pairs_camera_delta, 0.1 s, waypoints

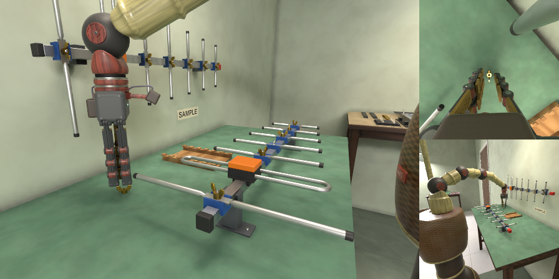R -195 75 499, 0 97 25, -25 -25 94, 24. Base. Camera 246, 0 -97 -26

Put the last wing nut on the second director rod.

position x=-1 y=-1 z=-1 | base forward=+1 left=+1 turn_left=+0.0
